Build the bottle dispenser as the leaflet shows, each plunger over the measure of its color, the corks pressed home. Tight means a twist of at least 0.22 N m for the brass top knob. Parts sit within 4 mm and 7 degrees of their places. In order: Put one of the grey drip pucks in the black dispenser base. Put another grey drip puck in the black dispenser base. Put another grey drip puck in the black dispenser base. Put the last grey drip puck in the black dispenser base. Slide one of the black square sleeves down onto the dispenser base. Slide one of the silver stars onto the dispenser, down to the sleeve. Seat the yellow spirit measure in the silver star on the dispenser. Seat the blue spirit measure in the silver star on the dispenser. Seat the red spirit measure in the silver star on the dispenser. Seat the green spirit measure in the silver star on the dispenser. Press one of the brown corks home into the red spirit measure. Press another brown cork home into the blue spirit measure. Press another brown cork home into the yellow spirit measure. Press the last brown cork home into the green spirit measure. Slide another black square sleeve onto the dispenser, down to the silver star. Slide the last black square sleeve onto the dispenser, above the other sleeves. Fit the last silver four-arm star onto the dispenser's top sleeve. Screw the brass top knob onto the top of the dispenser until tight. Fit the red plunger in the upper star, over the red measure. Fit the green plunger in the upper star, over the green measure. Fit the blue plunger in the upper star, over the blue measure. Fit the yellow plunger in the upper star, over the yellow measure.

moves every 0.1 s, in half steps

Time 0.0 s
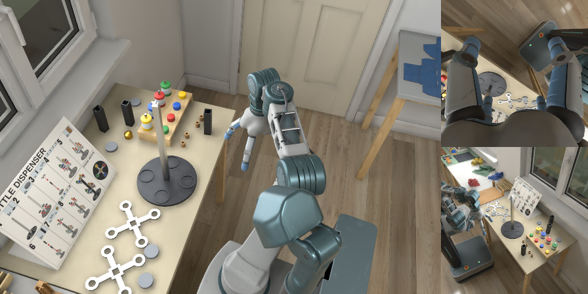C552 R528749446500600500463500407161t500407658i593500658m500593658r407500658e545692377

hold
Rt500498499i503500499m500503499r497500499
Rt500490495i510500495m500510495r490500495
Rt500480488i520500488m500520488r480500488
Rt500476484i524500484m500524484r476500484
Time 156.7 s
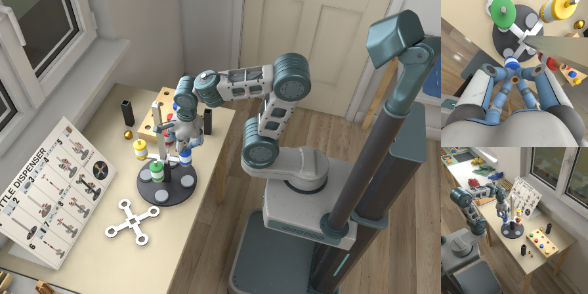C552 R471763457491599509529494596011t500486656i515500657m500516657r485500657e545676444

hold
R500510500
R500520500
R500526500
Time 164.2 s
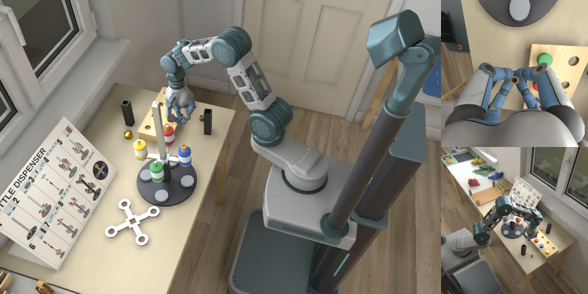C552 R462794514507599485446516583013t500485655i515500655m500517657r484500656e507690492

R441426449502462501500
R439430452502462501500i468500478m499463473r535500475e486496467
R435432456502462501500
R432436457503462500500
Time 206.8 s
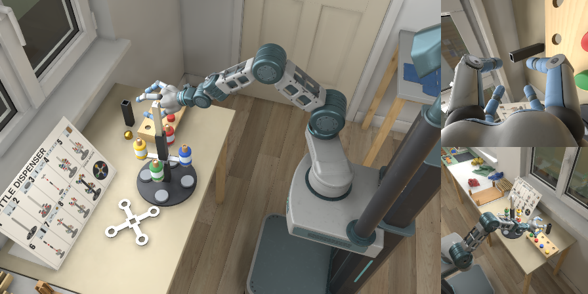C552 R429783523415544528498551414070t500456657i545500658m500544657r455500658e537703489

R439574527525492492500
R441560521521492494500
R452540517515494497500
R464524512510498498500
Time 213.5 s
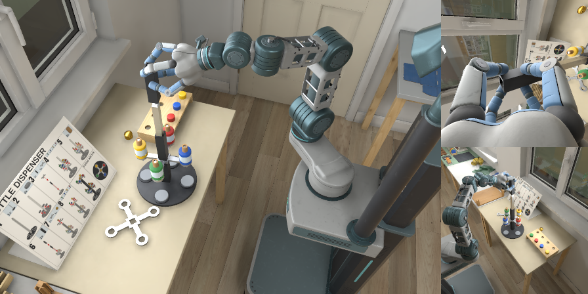C552 R451689460411544514519564425041t500471656i529500656m500530656r470500656e574675472

Rm499465479
R500504500m499465479
R499512502498498499500m499465479
R499520502i466499481m499465479
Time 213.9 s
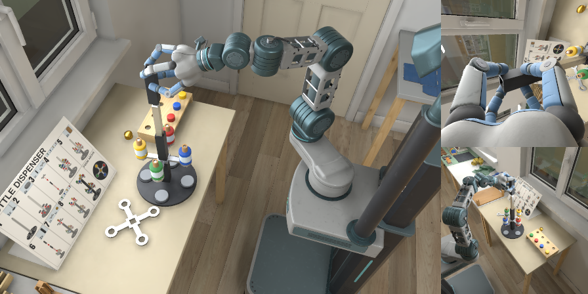C552 R451691460411544513520563425041t500471656i529500656m500530656r470500656e574675472

R500524503i466499481m499464479
R501530498i466499481m499464479
R501532498t500522490i466499481m499464479
R502544501i466499481m499464479
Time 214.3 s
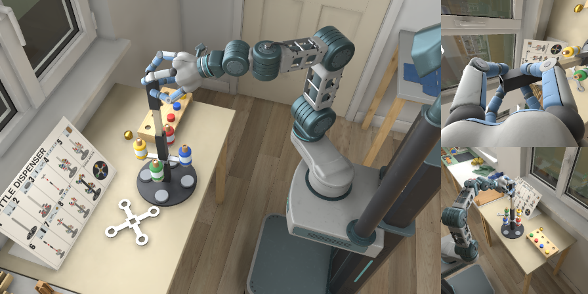C552 R451696460411544513520563425041t500471656i529500656m500530656r470500656e575675472

R500562500i466499481m499464479
R500580500i466499481m499464479
R500592500i466499481m499464479
R500592500i466499481m498464479r536499479
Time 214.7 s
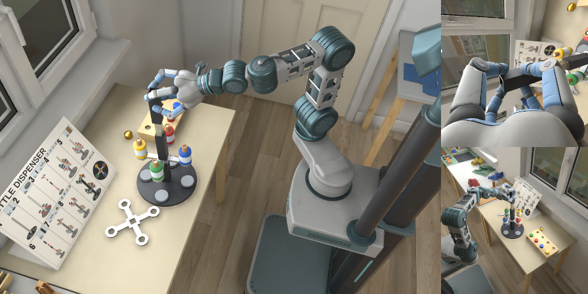C552 R451715460411544513520563425041t500471656i529500656m500530656r470500656e576675472

R500582500i466499481m498464479r536499479e492508488
R500566500i466499481m498464479r536499479
R500550500i466499481m498464479r536499480
R498530499i466499481m498464479r536499480
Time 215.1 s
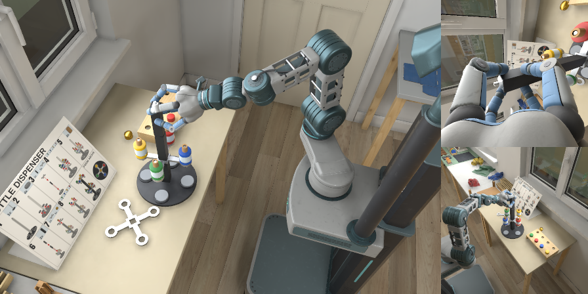C552 R451728460411544513520563425041t500471656i529500656m500530656r470500656e573676470

R502512501i466499481m498464479r536499480
Ri466499481m498464479r536499479
Ri466499481m498464479r536499479
Ri466499481m498464479r536499479
R500502500t500517493i474499487m499472485r528499486
Rt500506498i491500496m499490496r510500496
Rt500499500i501500500m500501500r499500500
Rt500497500i503500500m500503500r497500500
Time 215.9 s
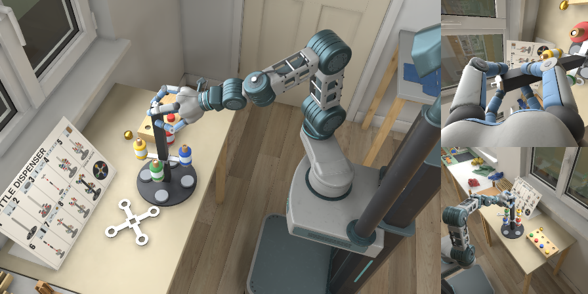C552 R451728460411544513520563425044t500469656i531500656m500532656r468500657e573676470

Rt500495500i505500500m500505500r496500500
Rt500487500i513500500m500512500r488500500
Rt500486501i515500501m500514501r487500501
Rt500491501i510500501m500509501r490500501
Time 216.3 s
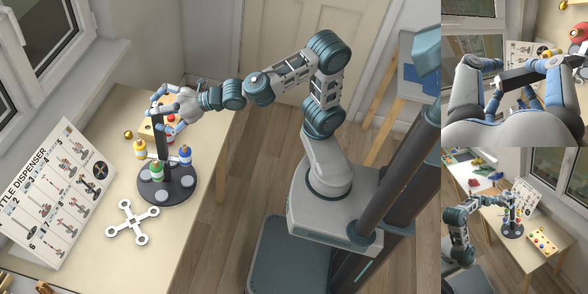C552 R451729460411544513520563425069t500456657i543500657m500543657r457500657e573676470

Ri504500501m500503501r497500501
hold
Rt500501500i499500500r501500500
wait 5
R518500497
R538500495
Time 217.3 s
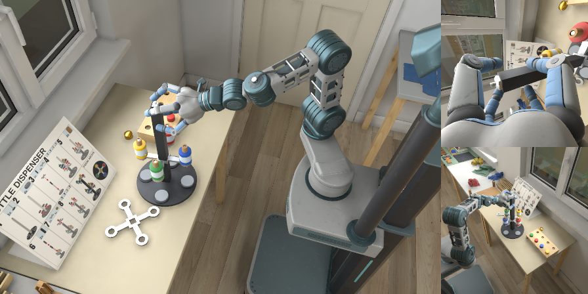C552 R453729460411544513520563425070t500456657i545500657m500544658r456500658e574676470

R550500492
R552502491
R541514482498502496500
R529528472494502492500
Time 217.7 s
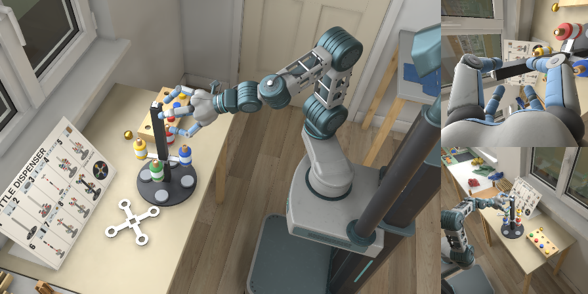C552 R463730458412545513520562425070t500456657i545500657m500544658r456500658e581675472

R520548457489504488500
R517560444486506486500t500494500i506500500m500506500r494500500
R516564440484510482500t500493500m500507500r493500500
R514564439484510479500t500494500m500506500r494500500
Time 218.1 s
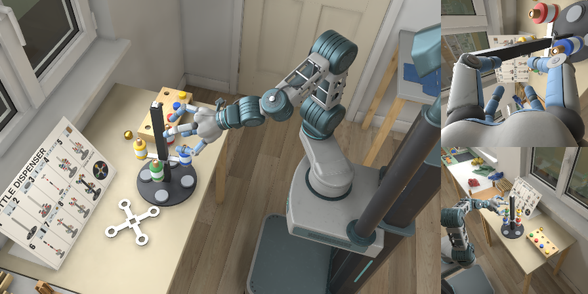C552 R467741447417555512522552418078t500451657i548500657m500548658r452500658e576676468

R511564436482510478500t500491500i510500500m500510500r490500500
R508564437481512476500t500495500i506500500m500506500r494500500
R504562436481514476500t500488500i513500500m500513500r487500500
R501558436481514476500t500495500i505500500m500505500r495500500
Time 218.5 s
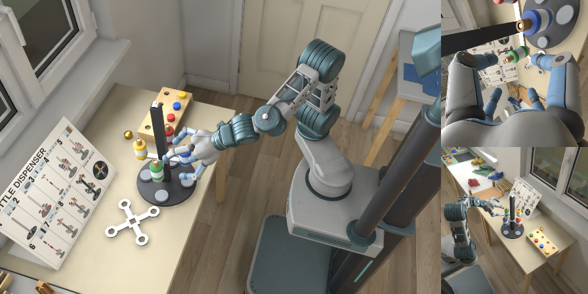C552 R469755433429569511522537410094t500443657i556500657m500556658r444500658e566678461

R495554437484514476500t500487500i514500500m500514500r486500500
R490552440484514476500t500495500i505500500m500505500r495500500
R484550440484516476500t500485500i515500500m500515500r485500500
R481550445485516477500t500495500i505500500m500505500r495500500
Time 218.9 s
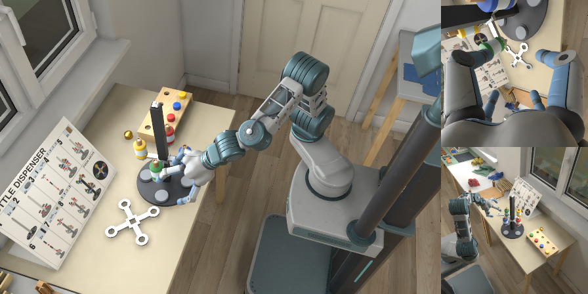C552 R468767420443582509516522404116t500432657i567500658m500567658r433500658e555681451

R475550448487516479500t500485500i516500500m500516500r484500500e440534456
R470552452488516477500t500495500i506500500m500506500r494500500
R463554457486516476500t500485500i517500500m500516500r484500500
R456558459486516476500t500495499i507500499m500507499r493500499
